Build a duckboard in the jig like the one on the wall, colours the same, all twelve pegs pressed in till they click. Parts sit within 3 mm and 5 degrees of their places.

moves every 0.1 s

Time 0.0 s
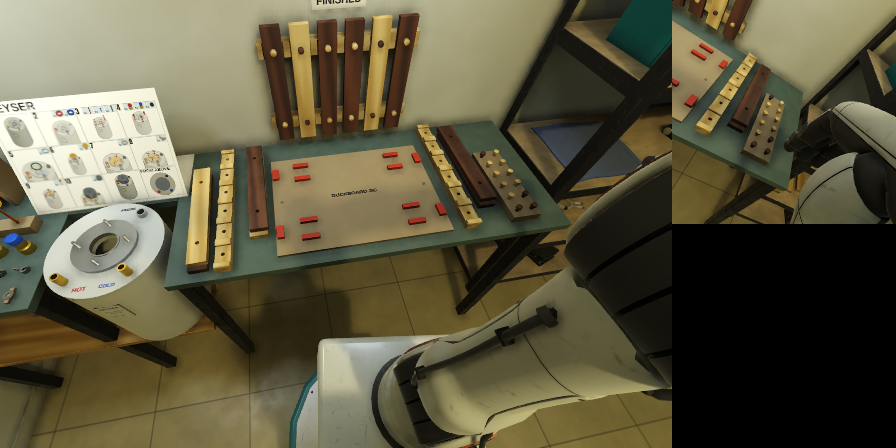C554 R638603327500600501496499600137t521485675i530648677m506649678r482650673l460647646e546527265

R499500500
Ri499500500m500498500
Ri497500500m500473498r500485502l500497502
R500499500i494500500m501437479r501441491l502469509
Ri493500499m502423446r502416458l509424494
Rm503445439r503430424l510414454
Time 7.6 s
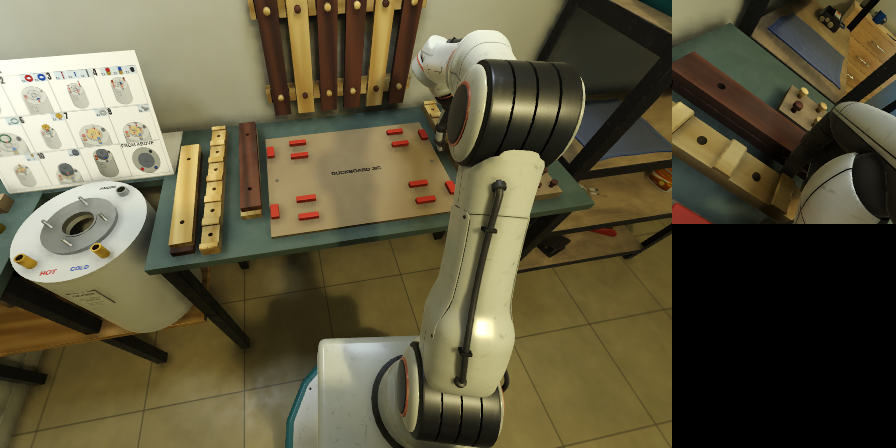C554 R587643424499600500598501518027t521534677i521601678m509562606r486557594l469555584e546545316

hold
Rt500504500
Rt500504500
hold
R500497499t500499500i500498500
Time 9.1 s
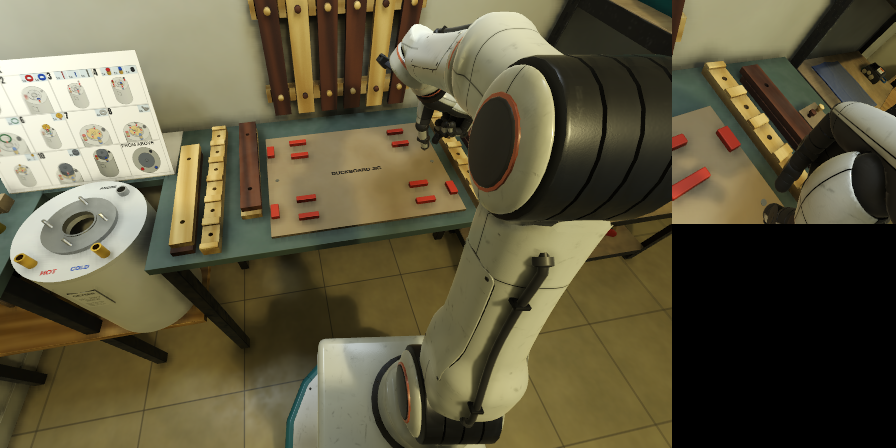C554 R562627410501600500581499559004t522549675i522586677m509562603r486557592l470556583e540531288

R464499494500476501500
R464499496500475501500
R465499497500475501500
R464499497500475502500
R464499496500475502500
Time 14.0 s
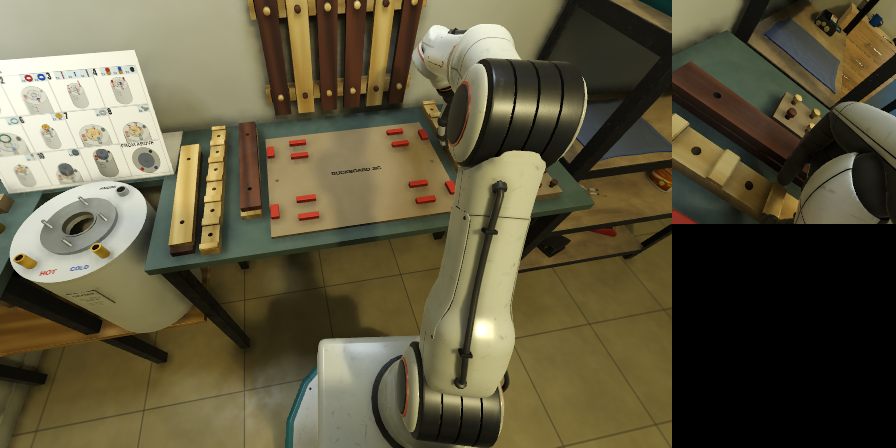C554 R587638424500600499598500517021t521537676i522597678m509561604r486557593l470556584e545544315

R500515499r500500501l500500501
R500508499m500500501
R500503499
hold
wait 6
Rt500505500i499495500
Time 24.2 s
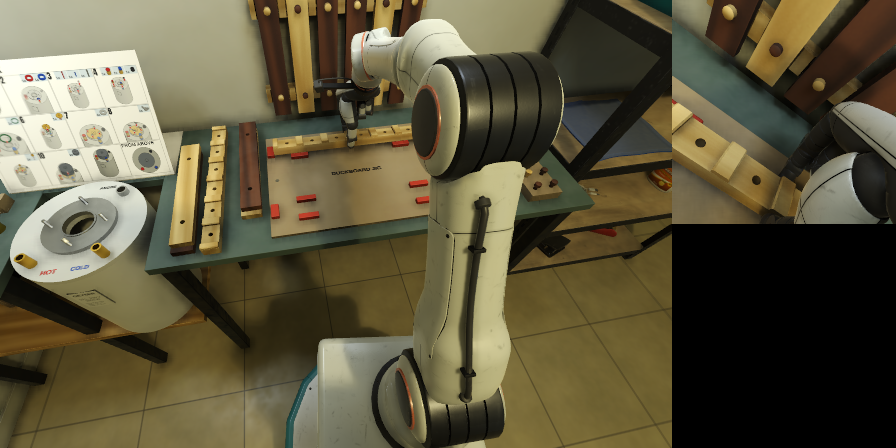C554 R511639429502600491482509598019t521539676i521594677m509564589r485561579l469560572e534539307

R501505493512500502500
R501501496505500501500
hold
hold
R501500498t501513497i502489497
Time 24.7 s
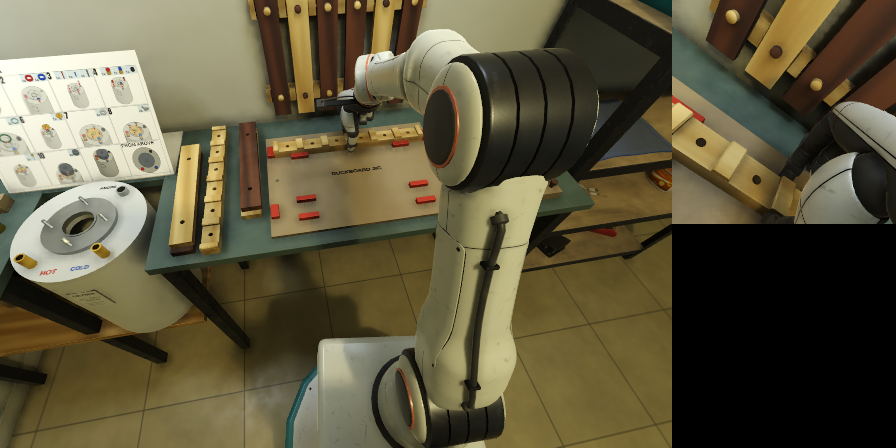C554 R511641428500600501482499598019t521539676i521594677m509564589r485561579l469560572e535536302

Rt500502500i500498500
Rt500499500i500501500l500500501
Rt500498500l500500501
Rt500497500i500501500l501500500
Rt500497500i500502500l501500500
Rt500495500i500503500
Ri500503500
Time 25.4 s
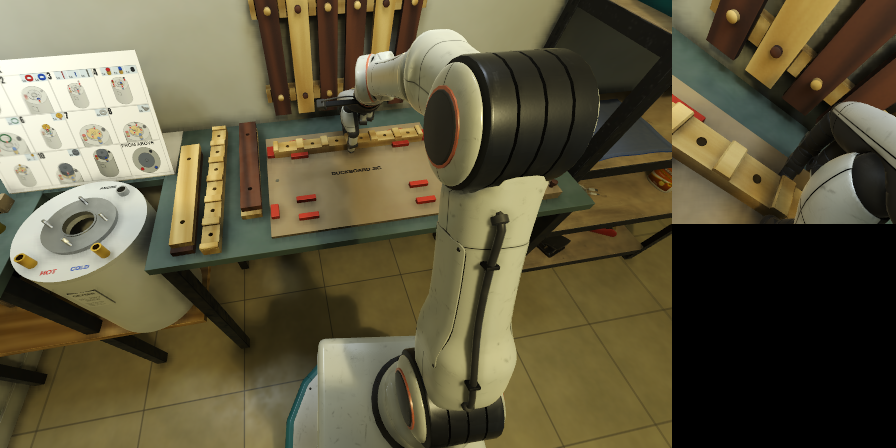C554 R511641428500600501481499598023t521536676i521598678m509564589r485561579l469560572e535536302

Rt500496500i500503500
Rt500497500
R500496499
R500485500r501500500l499500500
R497472499500498500500m500499504r501499502l500499502
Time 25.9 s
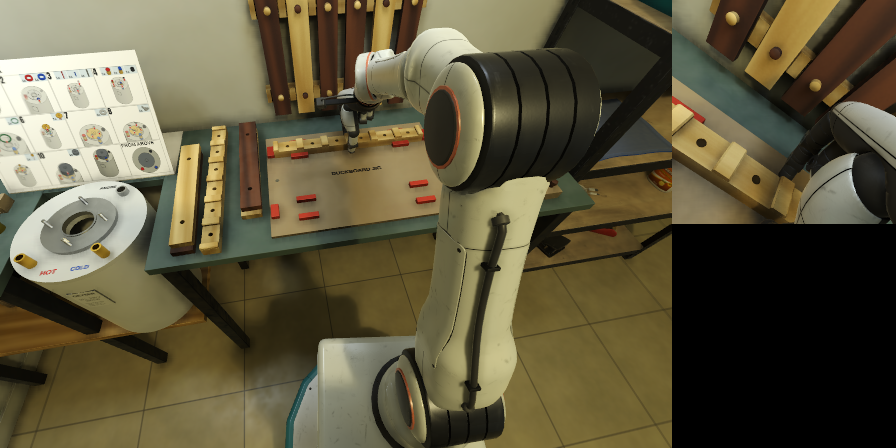C554 R511640428500600501482499598029t521532676i521601677m509564589r485561579l468560572e535536301

R489464495500494500500m500498509r501500505l501496504
R477468490500489500500t500500501m500497511r500498505l501498504
R464482484500482500500m500499510r499497509l502498507
R456495481499478500500m500500507l501499506
R453499480499477501500m500500503r500500505l501500504
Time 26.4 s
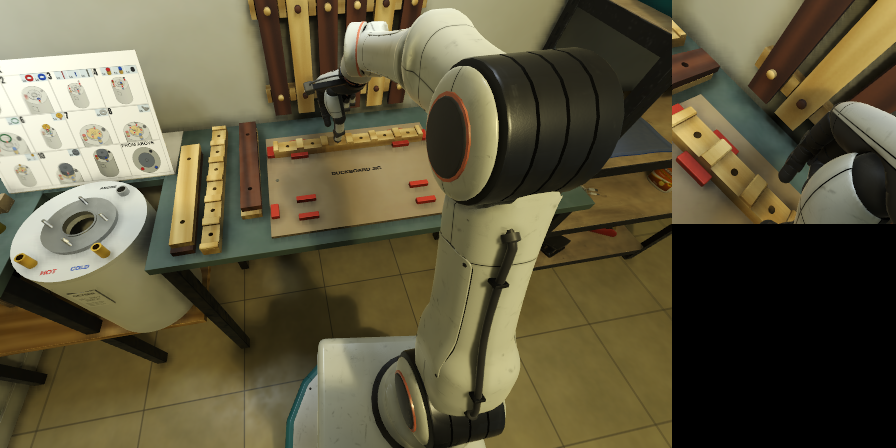C554 R496627422501600501458499591028t521532677i521601678m509561602r486558589l469556581e534534296

R452499479499476501500m500501503r500500503l500500503
R452500479499476501500r500500503
R452500479499476502500l501500502
R452500479499476502500r500499502
R454500480499477501500l501500501
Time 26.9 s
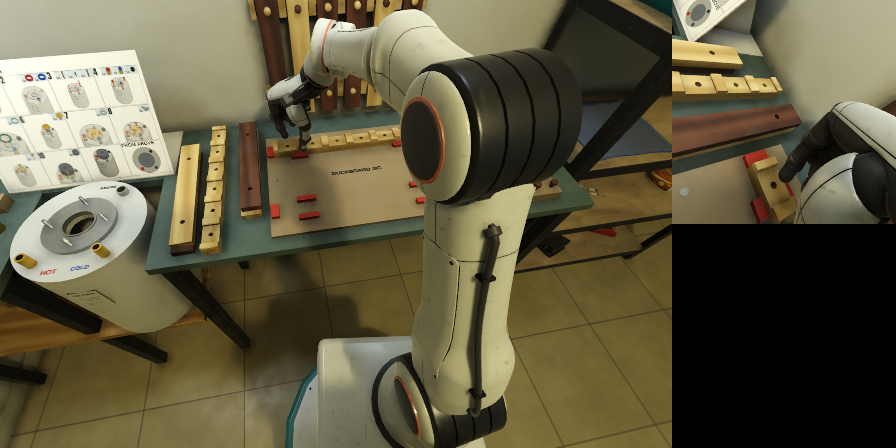C554 R470627411501600501423500563029t521532677i521601678m509562605r486557593l470556584e529535299

R454499480499477501500
R452500479499476502500
R452500479499476502500
R454500480499477501500
R453499480499477501500
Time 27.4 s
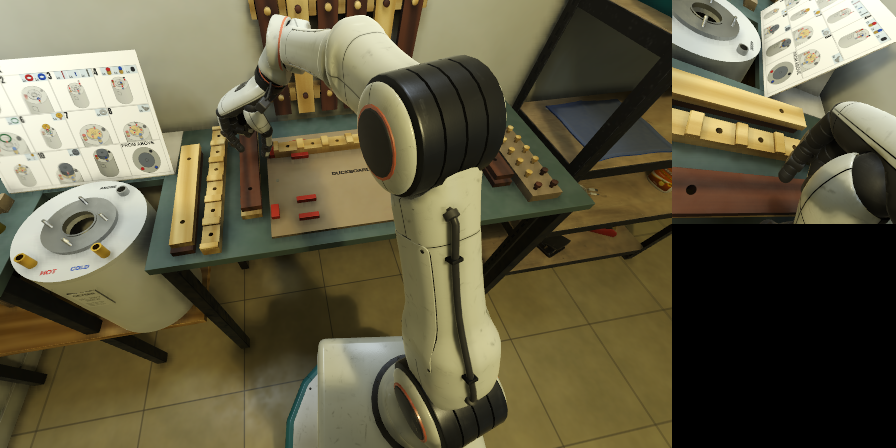C554 R445627401501600501403500524029t521532677i521601678m509562605r486557594l470556584e521540306

R453500480498477501500
R456500481499478501500
R463500484499481501500
R471499487499486501500
R482500491499491501500
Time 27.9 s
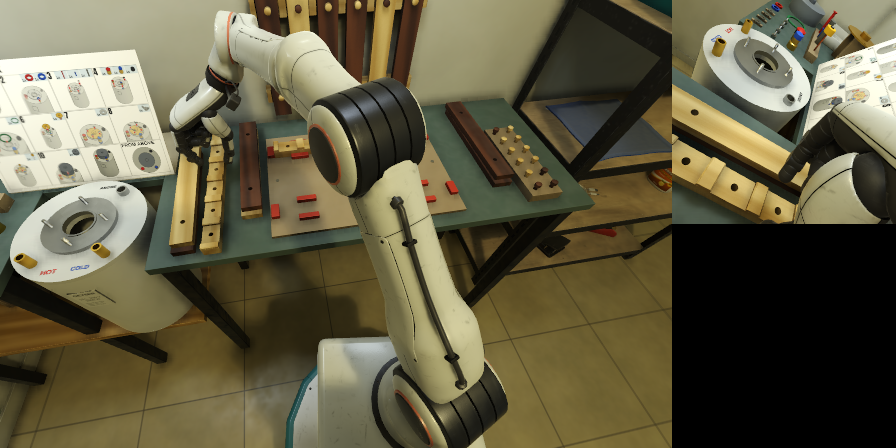C554 R424627392501600500401501489029t521532677i521601678m509562605r486557594l470556584e509550314

R493499496499496501500
R499499499
hold
hold
hold
hold
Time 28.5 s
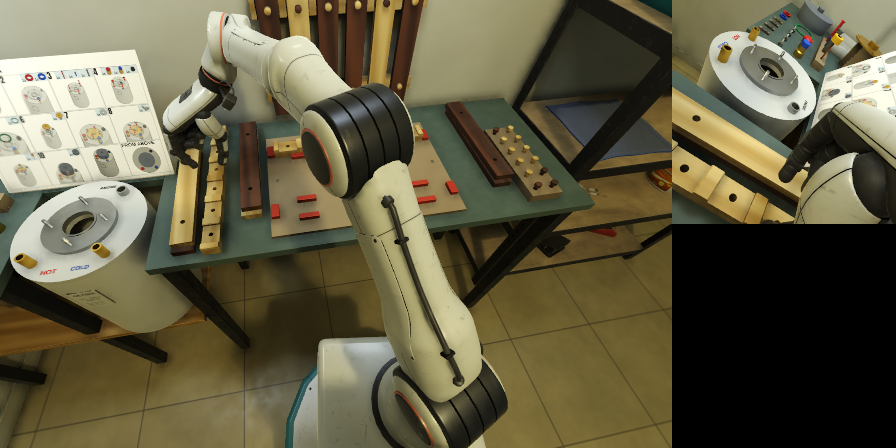C554 R421627391500600499401500483029t521532677i521601678m509562605r486557594l470556584e508552315

R502498499
hold
hold
hold
R503514498500499500500t500501500i500501501
R505527497t501507499i501495500m500500499r500500498l500500499
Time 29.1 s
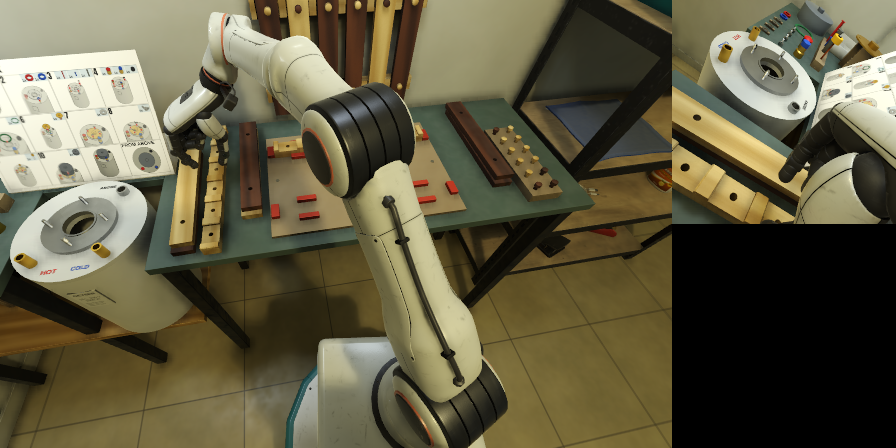C554 R421627391500600500401500483029t521532677i521601678m509562605r486557594l470556584e508552315

R504527497t500501500i500499500m500500501r500501500l500499500
R503517498t500506499i500494499m499500500r500500499l500500499
R503510499501500500500t499497500i499501500m500500501r500500501l500500501
R504507500t500498500
R504504500
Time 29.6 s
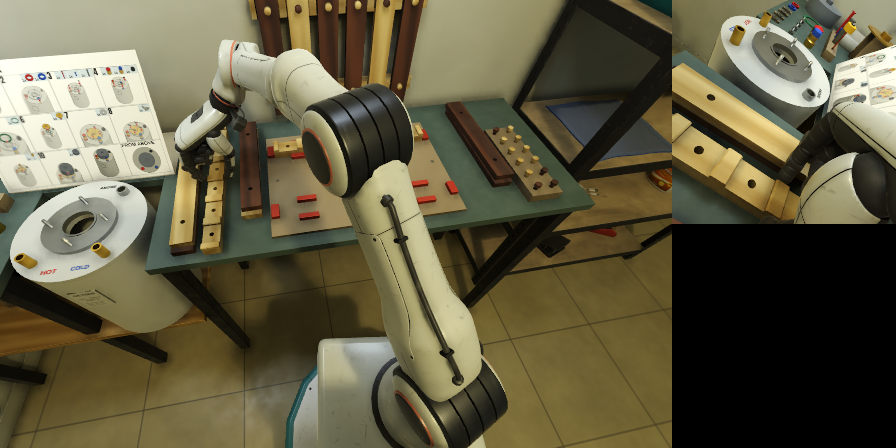C554 R423639390500600500402500483025t521534676i522600678m509562605r486557594l469555585e508552316

R505504500
R505504500
R505503500i500499500
hold
Ri500498500
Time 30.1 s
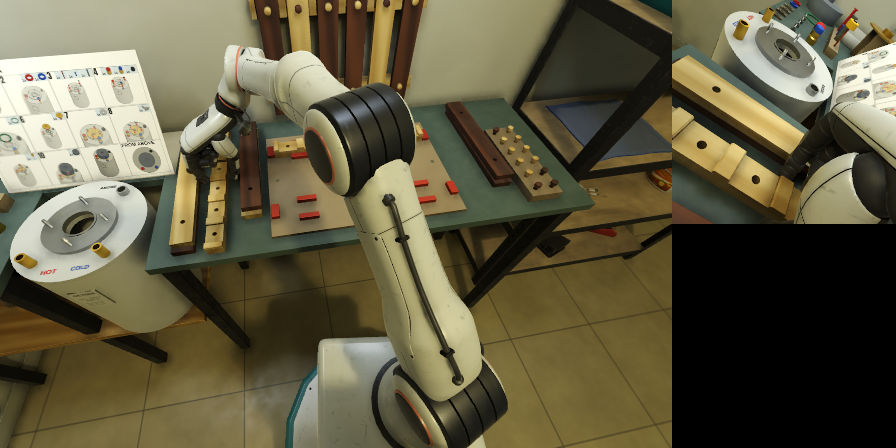C554 R424641390500600500402500483027t521534676i521601678m509562605r486557594l469555585e509552316

hold
hold
R501499499t500505500i500499500
R501500499
Rt500504499i500494499m500500499r500500499l501500499
Rt501509498i502486497m500500496r500500496l501501496
